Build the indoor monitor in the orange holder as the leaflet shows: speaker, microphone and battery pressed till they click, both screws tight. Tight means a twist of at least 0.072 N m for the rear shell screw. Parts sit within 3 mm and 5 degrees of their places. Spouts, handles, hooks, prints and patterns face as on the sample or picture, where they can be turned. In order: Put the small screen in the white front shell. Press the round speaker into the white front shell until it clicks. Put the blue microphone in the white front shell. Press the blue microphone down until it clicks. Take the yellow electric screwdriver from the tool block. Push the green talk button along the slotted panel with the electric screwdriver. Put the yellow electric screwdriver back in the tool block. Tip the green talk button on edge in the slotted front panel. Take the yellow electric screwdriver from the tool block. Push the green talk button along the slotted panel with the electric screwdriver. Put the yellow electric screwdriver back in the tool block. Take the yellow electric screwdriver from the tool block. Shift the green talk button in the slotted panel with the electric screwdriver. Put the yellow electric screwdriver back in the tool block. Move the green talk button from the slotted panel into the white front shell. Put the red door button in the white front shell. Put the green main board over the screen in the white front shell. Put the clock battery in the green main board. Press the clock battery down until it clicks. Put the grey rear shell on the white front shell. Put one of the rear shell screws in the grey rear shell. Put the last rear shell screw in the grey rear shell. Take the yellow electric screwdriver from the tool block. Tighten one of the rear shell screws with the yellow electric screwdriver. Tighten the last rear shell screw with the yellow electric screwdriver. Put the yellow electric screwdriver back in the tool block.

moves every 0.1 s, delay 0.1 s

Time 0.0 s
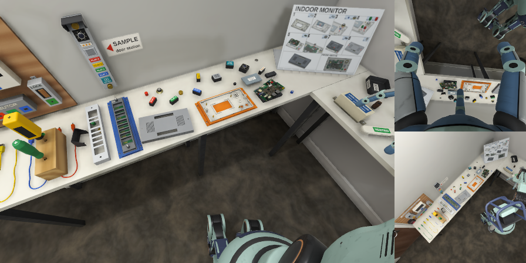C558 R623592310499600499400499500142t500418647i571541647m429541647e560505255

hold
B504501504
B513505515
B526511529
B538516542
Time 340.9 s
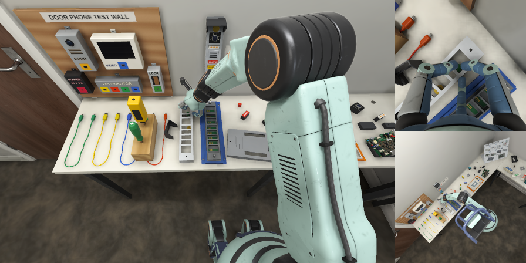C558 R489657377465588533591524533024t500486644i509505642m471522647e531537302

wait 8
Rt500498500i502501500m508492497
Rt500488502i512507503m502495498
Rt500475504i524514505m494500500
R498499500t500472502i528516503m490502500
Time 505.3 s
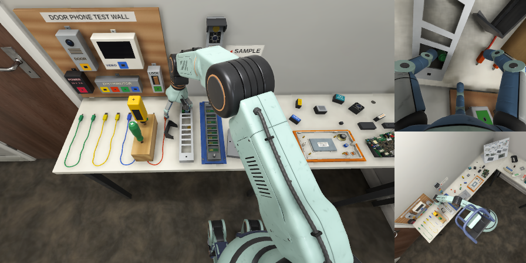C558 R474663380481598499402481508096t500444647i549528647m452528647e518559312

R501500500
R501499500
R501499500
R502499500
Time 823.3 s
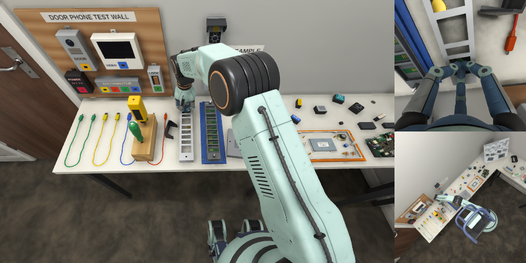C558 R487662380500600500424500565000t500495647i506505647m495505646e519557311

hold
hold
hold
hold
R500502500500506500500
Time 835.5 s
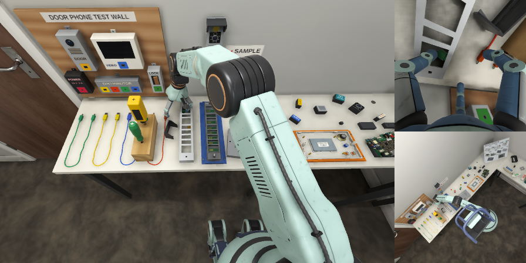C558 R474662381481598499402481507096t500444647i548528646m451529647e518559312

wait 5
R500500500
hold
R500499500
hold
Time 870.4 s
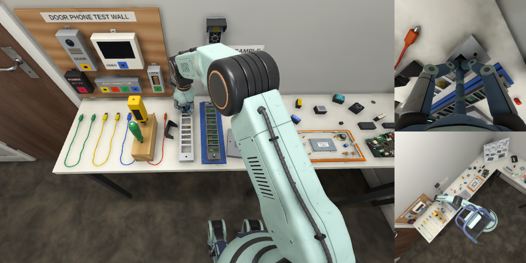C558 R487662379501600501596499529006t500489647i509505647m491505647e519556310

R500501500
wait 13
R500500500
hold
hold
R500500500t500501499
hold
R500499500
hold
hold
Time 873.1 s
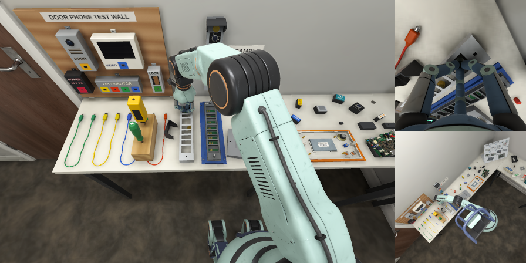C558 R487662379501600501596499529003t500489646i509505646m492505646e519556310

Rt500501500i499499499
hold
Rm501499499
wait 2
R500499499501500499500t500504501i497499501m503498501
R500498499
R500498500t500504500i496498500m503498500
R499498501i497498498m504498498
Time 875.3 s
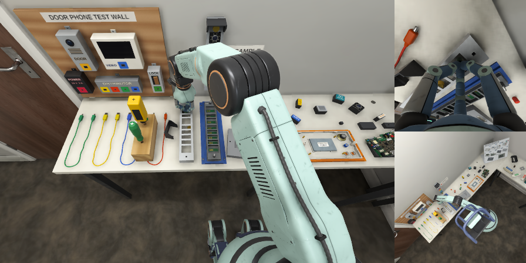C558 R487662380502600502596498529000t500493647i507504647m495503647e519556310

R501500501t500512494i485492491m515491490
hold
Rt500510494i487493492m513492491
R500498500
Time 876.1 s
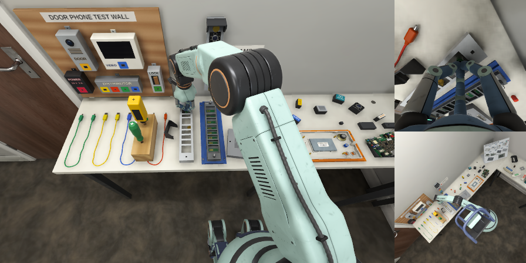C558 R488660379502600502596498529000t500493647i506503647m495503647e519554310

R502495495
R502497497t500512494
R501499499
Rt500509495i489494493m512493493
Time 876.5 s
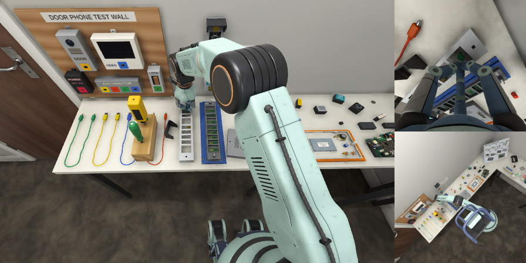C558 R489658378502600502596498529000t500494647i506503647m495503647e520552309

Rt500503498i496497497m505497497
hold
Rt500503498m505497497
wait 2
R500500500501500501500t500500499i499499499m502500498
R500499499t500486501i511507501m488507501
R501499499502500502500t500471501i525515501m474516501
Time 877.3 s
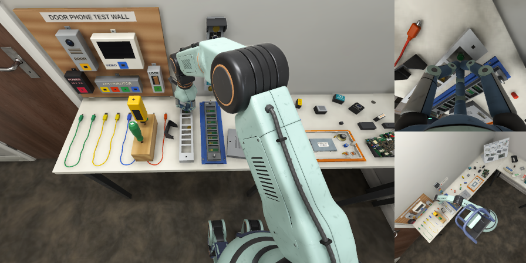C558 R489658378501600503596498529004t500489647i509504647m492505647e520551308

R501500499502500502500t500469500i528517500m471517500
R501499500502500502500
R501499500502500502500
R501500500502500502500
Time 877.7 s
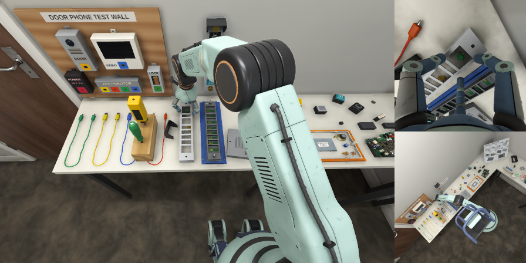C558 R489658378498600506596500529064t500459647i534520647m466520647e521549307

R501500499i501501500m499500500
R501499499502500502500
R501499499502500502500
R501500499502500502500
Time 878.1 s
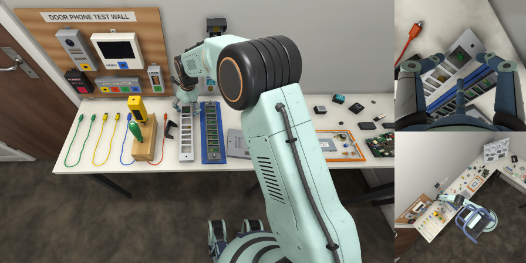C558 R489657377495600509596502529068t500458647i537521647m464521647e523546306

R501500500502500502500
hold
R501499500502500502500
hold
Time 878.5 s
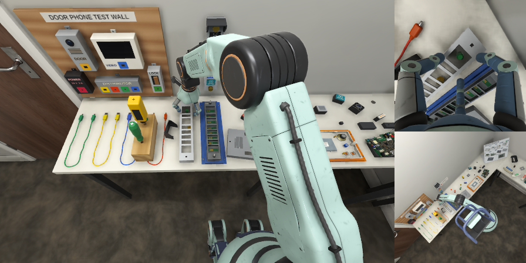C558 R490657377493599512596504529068t500458647i537521647m464521647e524545305

R501499499502499502500
R501500499
R501500499501500502500
R501500500502500502500
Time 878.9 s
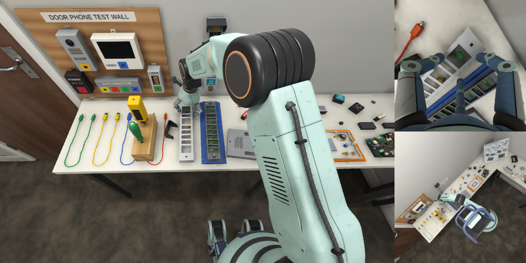C558 R490657377490599514595506530068t500458647i537521647m464521647e525543305

R501499499502500501500
R501499499502500501500
R500500499502500502500
R500502500503500503500
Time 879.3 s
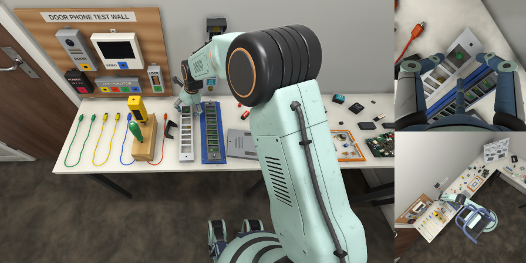C558 R490657377488598517595506530068t500458647i537521647m464521647e525542304

R500504500503500504500
R500505500504500505500
R500505500504500505500
R500504500504499505500
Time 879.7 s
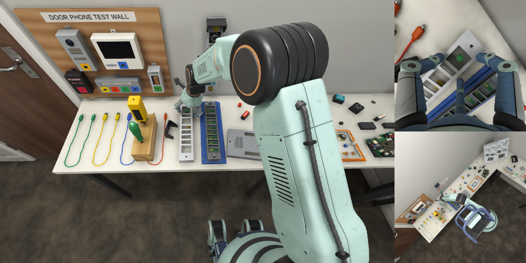C558 R490659377481596522595511530068t500458647i537521647m464521647e527541304

R500504501504499504500
R500503501503500502500
R499501501
R498500501
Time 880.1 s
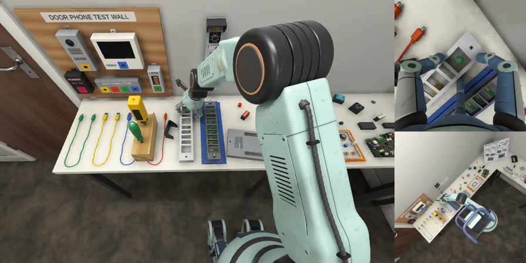C558 R490660378478594526594514531068t500458647i537521647m464521647e528540304

R498500502
hold
hold
hold
Rt500512500i490494500m511494500
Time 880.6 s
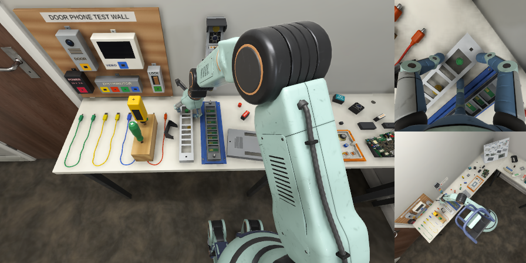C558 R489660378478594526594514531068t500458647i537521647m464521647e527541304

hold
Rt500513500i489494500m500500499
Rt500513500i489494500
Rt500513500i489494500
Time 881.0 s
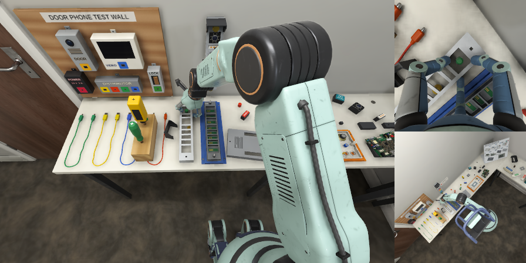C558 R489660378478594526594514531049t500472647i526515647m467520647e527541304

Rt500506500i489494500
Rt500506499i495497499m500499500
Rt500502499m501499500
Rt500505498i496497497m505496499
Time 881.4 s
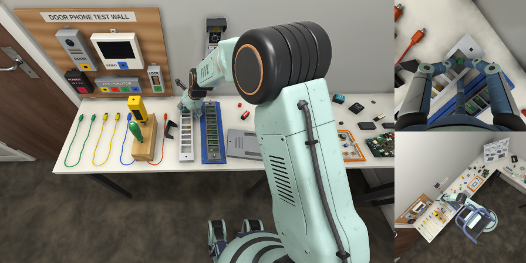C558 R489660378478594526594514531034t500483646i515509646m465521646e527541304

Rt500505498i495497497m507495499
Ri495497498m507495499
Rt500503499
Rm506496499
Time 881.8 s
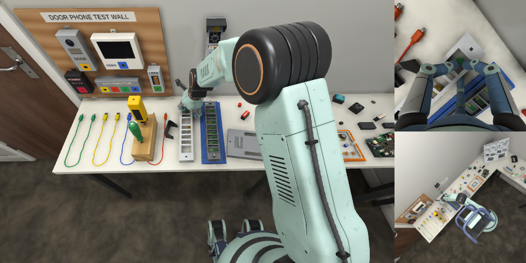C558 R489660378478594526594514531025t500488644i510506644m468519646e527541304

Rt500502500i498499500m506495499
hold
Rm507495499
Rt500501499i498499499m507495498
Rt500502500
Rm507495498
Rt500501500
hold
Ri499499500m508495498
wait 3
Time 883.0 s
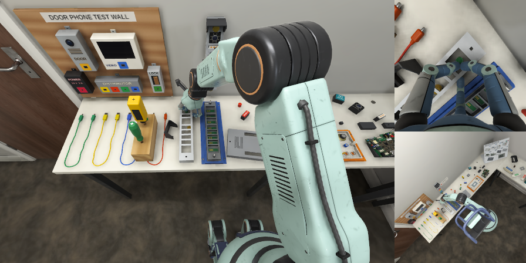C558 R489660378478594526594513532019t500492644i507504643m469519646e527541304

Rt500501500
hold
hold
Rm507494498
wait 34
R499500500
R500500499t500500501i501500501m506495499
R501499499t500499501i502501501m504496499
R501499499t500498500i502501501m503497499
Rt500498500i502501501m502498499
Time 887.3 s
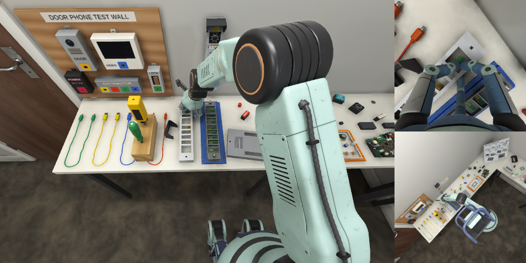C558 R490660377478594526594514531019t500491645i508505644m471518646e528540303

R500500499i502501501m501498499
Rt500499501i502501501m500498500
Rt500499501
hold
hold
Rm500499500
Ri501501501
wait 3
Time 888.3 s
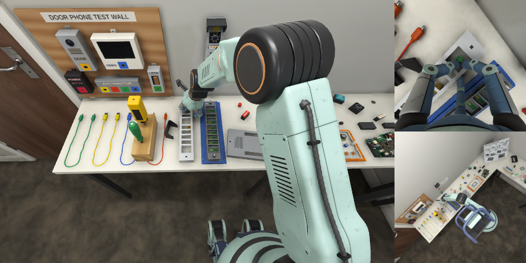C558 R490660377478594526594514531023t500488646i511507646m471518647e528540303

R498500501501500496500
R497501501503501492500
R497501501504501491500m501498500
R497501501504501491500
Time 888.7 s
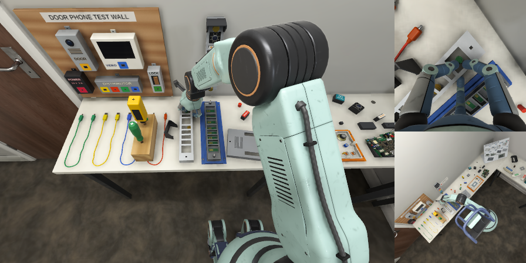C558 R489660378486595529595504531024t500488646i511507646m470519647e525540303

R497502501503501490500
R497502501503501491500
R498501502503501494500
hold
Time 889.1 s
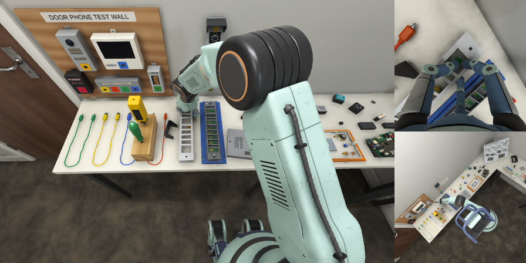C558 R489661378498594534595491530024t500488646i511507646m469519647e521542302

hold
hold
hold
hold
R499500500
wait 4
R499501500499500500500t500493501i504502501m517488499
R499501499499500499500m519487498
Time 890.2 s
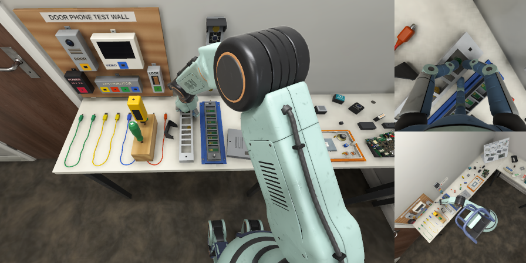C558 R489661378499594534595490530025t500488646i511507646m469519647e520542302

R498502499499501498500i504502500m519487498
R497502501499501499500m517487496
R496502502499500500500m517486496
Rm518484494
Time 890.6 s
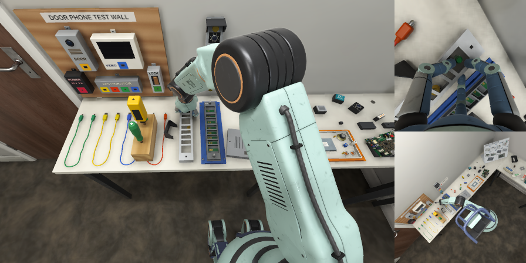C558 R489661378501595532595489529028t500482647i515509647m476518650e520542303

Rm517483493
Rm518482491
Rm519481490
Rm520480489
Rm520479488
Rm521478488
Rm521477487
R494500503t500500499m522476486
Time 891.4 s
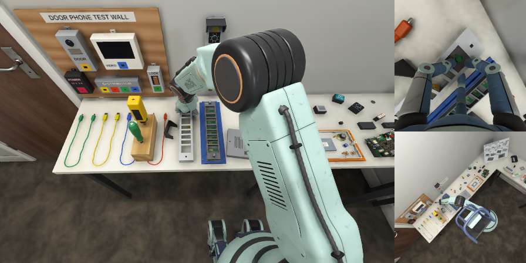C558 R489662377502595531595488530026t500481646i516509646m479515649e519543303

Rm523476485
Rt500501499m523475486
R494500503501500502500m523475485
R496499503499499506500m524474484
R497497503497499512500t500493500i506504500m519477484
R499496502497499515500t500484500i515509500m511481486
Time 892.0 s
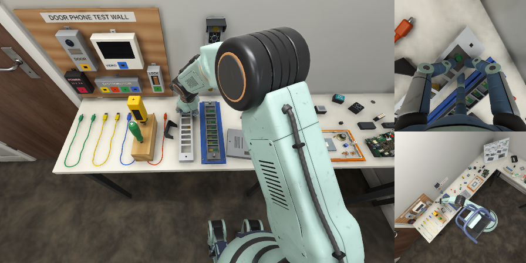C558 R490661377494596528595496531026t500481646i517510646m480514649e522542303

R499495501498499516500i513508500m509482486
R498495500499499512500i508504500m508483487
R497496500500500507500i502501500m507483489
Rt500500501m505483491
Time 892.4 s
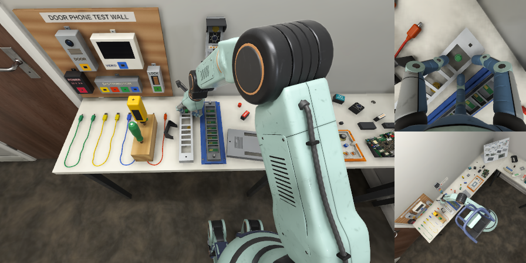C558 R491661377479594526594512532045t500466646i529517646m479514643e528540303

Rm504484493
Rm503484495
R495499500m502484496
Rm501485497
Rm500485498
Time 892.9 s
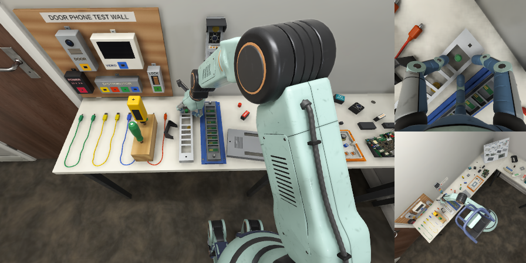C558 R491660377478594527594513532046t500467647i529517646m478514643e528540303

Rm499485498
Rm498485499
Rm497486499
Rm497486500
Rm496487500
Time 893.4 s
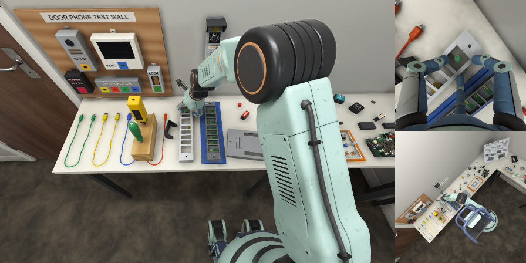C558 R491660378478594527594513532048t500467647i529517646m474514646e528540303

Rm496487500
Rm496487499
Rm495488499
Rt500507499i495497500m498494500
Rt500513499i490494500m499499500
Rt500513499i490494500m500500501
Rt500511500i490494500m499500500
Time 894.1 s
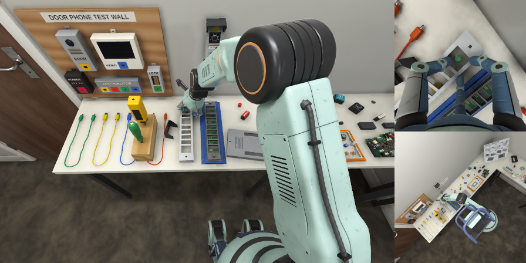C558 R490660377478594527594513532035t500478646i522512647m475517646e528540303

R498502499499500501500t500498500i500500499m500498500
hold
hold
hold
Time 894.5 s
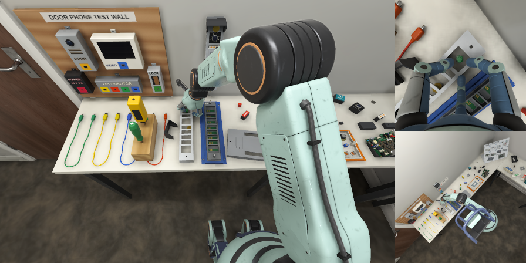C558 R490660377478594526594514532035t500477646i520511646m475518646e528540303

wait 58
R500502499t500502500i498499500m502496500
Rt500502499i497499499
Rt500502499m502496499
R498502500501500500500
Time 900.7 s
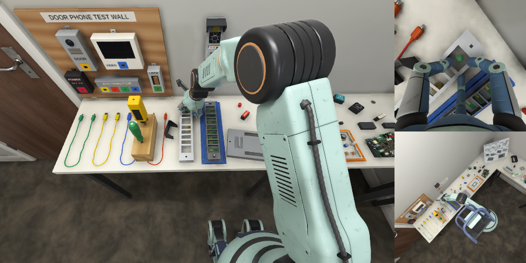C558 R490660377478594526594514532033t500478646i520511645m477517646e528540303

R498502500502500499500
R497502500502500497500
R497501501501501496500m500496500
hold
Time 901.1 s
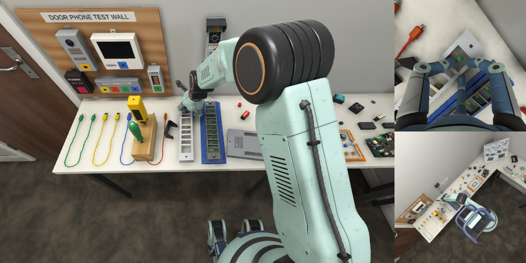C558 R490660377481594528594510532032t500478645i519511645m477517645e527540303

hold
R499501500501500500500m501496500
hold
R498501500
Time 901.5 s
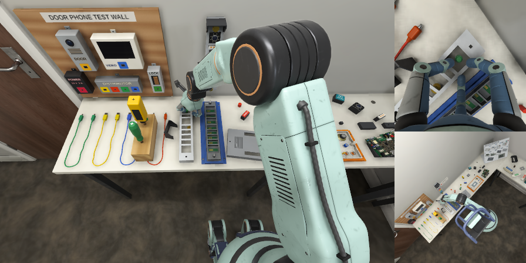C558 R490660377482594529595508532032t500478645i519511645m477517645e526540303

hold
hold
hold
R498502500501500498500
R497502500503500495500i501500501m500496500
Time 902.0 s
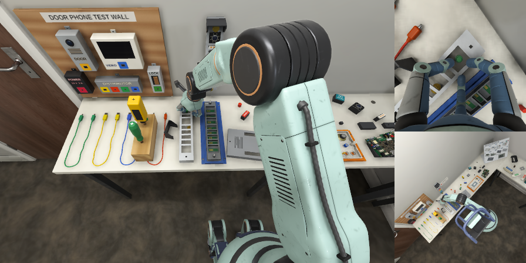C558 R490660377483594529595508531032t500478645i519511645m477517646e526540303

R496502500503500493500t500499501m500497500
R496502501502501492500i502501501m499497500
R496502501502502492500
R496501501502501493500t500499500
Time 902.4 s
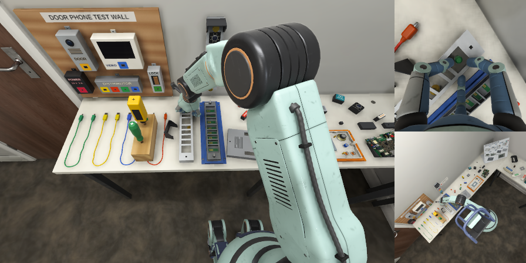C558 R489661378495594532595495531035t500477646i520512646m475518646e522541302

R497501501502501496500
hold
Rm501496500
R498501500500500500500
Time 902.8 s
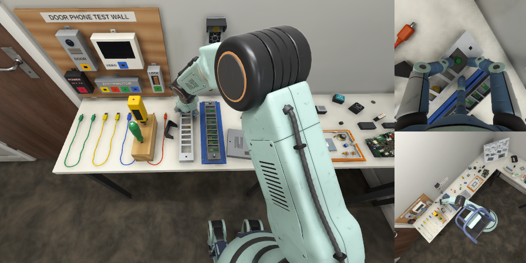C558 R489661378498594534595491530037t500477646i521512646m474519646e521541302

hold
R499501500
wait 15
R499500501
R500499501
hold
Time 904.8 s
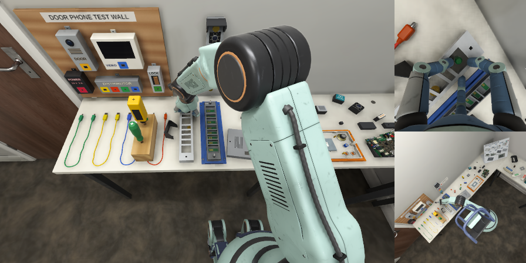C558 R489661378499594534595491530037t500477646i521512646m473519647e521541302

hold
hold
hold
Rm502496499
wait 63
R500500499497499506500t500503499i496498498m506494498
R502500499495499512500t500505498i494497497m508492497
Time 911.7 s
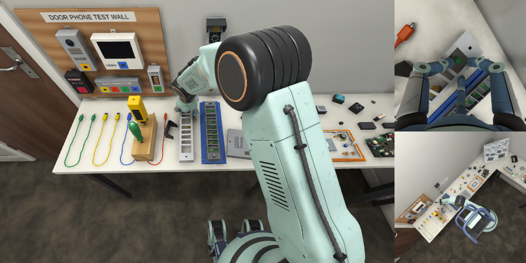C558 R489661378497594533595492530037t500477646i521512646m474519646e522541302

R503499500495499514500t500499499i500500499m503494498
R502498501495499514500t500487501i511506502m495499500
R500499500497500509500t500480502i518510503m489503501
Rt500484501i515509502m489503501
